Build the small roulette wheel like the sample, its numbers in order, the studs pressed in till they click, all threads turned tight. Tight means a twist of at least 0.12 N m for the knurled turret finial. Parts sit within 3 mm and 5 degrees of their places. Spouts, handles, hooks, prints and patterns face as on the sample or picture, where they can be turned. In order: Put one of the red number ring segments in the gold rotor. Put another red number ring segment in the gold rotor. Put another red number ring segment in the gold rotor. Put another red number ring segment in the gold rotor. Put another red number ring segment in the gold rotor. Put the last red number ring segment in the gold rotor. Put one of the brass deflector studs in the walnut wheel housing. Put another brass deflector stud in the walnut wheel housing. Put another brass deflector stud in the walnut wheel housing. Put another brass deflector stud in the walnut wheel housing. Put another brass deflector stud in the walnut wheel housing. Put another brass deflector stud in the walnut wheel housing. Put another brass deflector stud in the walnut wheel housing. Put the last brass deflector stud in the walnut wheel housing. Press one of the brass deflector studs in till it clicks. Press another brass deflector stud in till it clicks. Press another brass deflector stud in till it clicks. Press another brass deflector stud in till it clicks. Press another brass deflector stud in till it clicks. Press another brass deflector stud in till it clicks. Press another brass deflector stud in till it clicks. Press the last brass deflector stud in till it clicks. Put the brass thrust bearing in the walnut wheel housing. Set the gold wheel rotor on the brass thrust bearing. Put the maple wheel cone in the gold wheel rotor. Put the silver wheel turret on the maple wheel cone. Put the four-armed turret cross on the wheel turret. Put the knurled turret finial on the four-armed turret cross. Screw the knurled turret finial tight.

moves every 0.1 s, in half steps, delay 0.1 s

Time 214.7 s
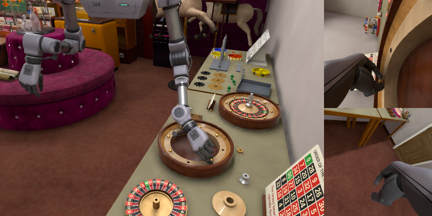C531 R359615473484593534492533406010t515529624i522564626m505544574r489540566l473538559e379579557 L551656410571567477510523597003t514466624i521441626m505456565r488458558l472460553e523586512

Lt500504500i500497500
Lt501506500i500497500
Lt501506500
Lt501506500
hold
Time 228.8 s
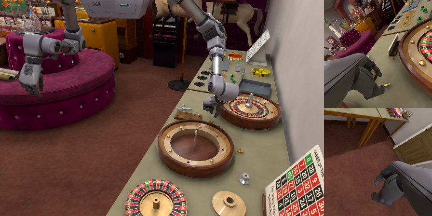C531 R359615473484593534492533406010t515529624i522564626m505544574r489540566l473538559e379579557 L572656495513599507551500414013t515473624i522435626m505456574r489460566l473462559e564559529

L499514489507494475500
L501520493506494479500
L500522497504496485500
L498520499
L498516499
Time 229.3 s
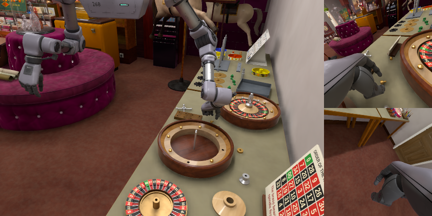C531 R359615473483593534492533406010t515529624i522564626m505544574r489540566l473538559e379579557 L572660493530594514554495416012t515473624i522435626m505456574r489460566l473462559e554568527

hold
hold
hold
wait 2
L495512509498494499500
L489524517498488499500
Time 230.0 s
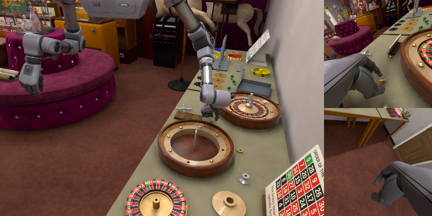C531 R359615473484593534492533406010t515529624i522564626m505544574r489540566l473538559e379579557 L572661493531594514555494416012t515473624i522435626m505456574r489460566l473462559e553569526

L489530517500490500500
L495528506500496500500
L497522503
L499516502
L500508500
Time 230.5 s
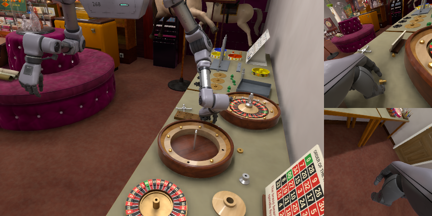C531 R359615473484593534492533406010t515529624i522564626m505544574r489540566l473538559e379579557 L570668496530594515559494420012t515473624i522435626m505456574r489460566l473462559e549573525

hold
hold
L500502500t500499500i500503499
Lt500495500i499506499
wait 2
Lt500495500i500503501
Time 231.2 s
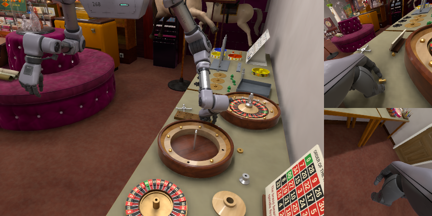C531 R359615473484593534492533406010t515529624i522564626m505544574r489540566l473538559e379579557 L571669495530594515559494420006t515470625i522440625m505456574r489460566l473462559e549573525

Li500503501
Lt500495500i500505500
Lt500498499i500503499
Lt500493498i499507498m500500499
Lt500489496i499511495m500500497r500500497l500500497
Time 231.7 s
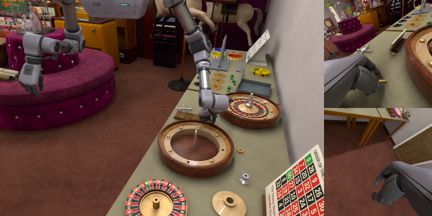C531 R359615473484593534492533406010t515529624i522564626m505544574r489540566l473538559e379579557 L571669496530594515559494420003t515467625i521442626m505456574r489460566l473462559e549573525

Lt501486496i499513495
Lm500500497r500500497
Lm500500497r500500497l500500498
Lm500500497l500500498
Lm500500497r500500497l500500498
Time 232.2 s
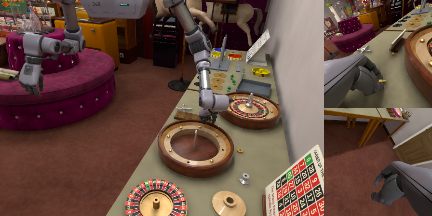C531 R359615473484593534492533406010t515529624i522564626m505544574r489540566l473538559e379579557 L571669496531594515559493420001t515466624i521444625m505456569r489460561l473462556e549573525

L497498500
L499482502m500500497r500499497l500499498
L504460495500498500500t503488496i499510496m500500497l500499498
L518448468491498498500t503492498i499506498m500500497r500499498l500499498
L528446440483496496500t504493498m500499499r500499499l500499499
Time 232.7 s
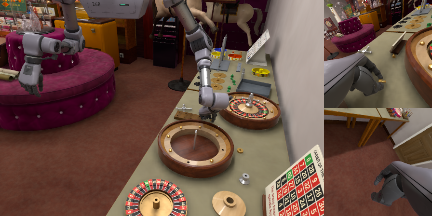C531 R359615473484593534492533406010t515529624i522564626m505544574r489540566l473538559e379579557 L571663495531594514560493420001t514466624i521444625m505456565r488459558l473461553e555568527

L523444424476494498500t503492498i499507498
L510442415473494501500t503494498i500506498r500499500
L488442416474494507500t502493498i499507498m500500501r500500501
L468444415473492514500t502492498i499508497
L451450424476490520500t502490497i499509496m500500499r500499500
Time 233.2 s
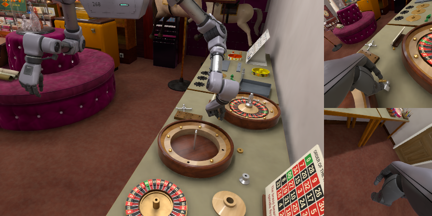C531 R359615473484593534492533406010t515529624i522564626m505544574r489540566l473538559e379579557 L573648473529595494564476427002t515466624i521443626m505455565r488458557l472461552e571552522

L439454430478488524500t502489497i499511496r500499499l500499499
L430460438480486528500t502487496i499511496
L426464442480484530500t502486495i499512495r500500499
L428470446482484532500m500500499
L432474447484484533500
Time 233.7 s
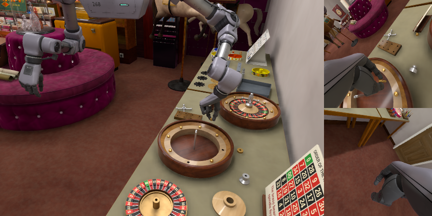C531 R359615473484593534492533406010t515529624i522564626m505544574r489540566l473538559e379579557 L555637455509597479577479440001t514466624i521444625m505455563r488457556l472460551e578542515

L439476445484482533500t504487496
L446478446483482530500
L451480443483480530500
L458484440483480530500
L466486437482480529500
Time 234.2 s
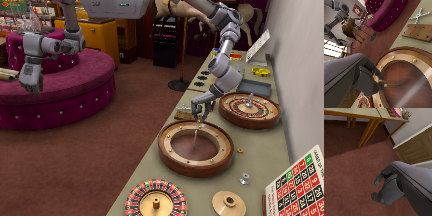C531 R359615473484593534492533406010t515529624i522564626m505544574r489540566l473538559e379579557 L539630440487593464590495456001t515466624i521444625m505455563r488457556l472460551e578544512

L473488435481480526500
L480494432480480525500t503488496i499511496
L487498430478480524500t503492498i499507498
L494506428478480524500t503493498i499506498m500500501
L498520426477478522500t503494499i500506498m500500502r500500501l500501501
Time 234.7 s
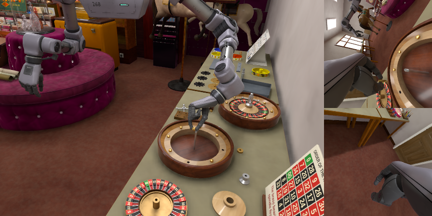C531 R359615473483593534492533406010t515529624i522564626m505544574r489540566l473538559e379579557 L533628421475580445596511473001t515466624i521443626m505455563r488457556l472460551e572553508

L497546431478480521500t502493498r500501502
L496572445482484516500t502491498i499508497r500501501
L485584467488492511500t501489497i499509497
L481582492496498505500t502488496i499510496m500500499r500499499l500499499
L481568505500500503500t502487496i499511496
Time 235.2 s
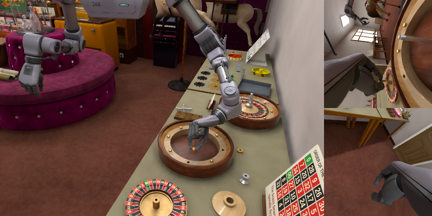C531 R359615473483593534492533406010t515529624i522564626m505544574r489540566l473538559e379579557 L531643407472566431596523482001t515466624i521443626m505455565r488458557l472461552e554571498

L484546507502502501500t503487496i499513495m500500498r500499499
L493528505
L500516500t502491497i499509496r500500499
L500508500t502494498i499505498m500500501
Lm500500502r500501501l500501501
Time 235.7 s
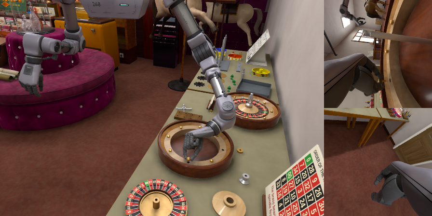C531 R359615473484593534492533406010t515529624i522564626m505544574r489540566l473538559e379579557 L528652408470566431595524482001t515466624i521444625m505455563r488457556l472460551e549574494

Lr500501502
Lm500500502l500501502
hold
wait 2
L502504504
L503508505
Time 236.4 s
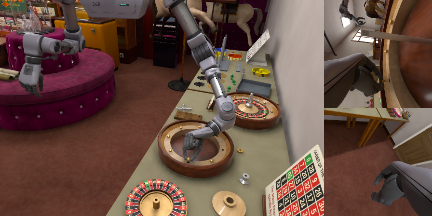C531 R359615473484593534492533406010t515529624i522564626m505544574r489540566l473538559e379579557 L528653408471566431595523482002t515466624i521443625m505455565r488458558l473461553e549574494

L502510504
L500508500
L498506499
L498506499
hold
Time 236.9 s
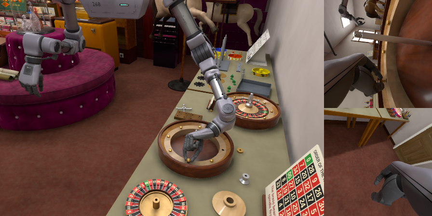C531 R359615473484593534492533406010t515529624i522564626m505544574r489540566l473538559e379579557 L528655408471566431595523482002t515466624i521443625m505455565r488458558l473461553e548574493

hold
L500502503
hold
L502504504
L502504504
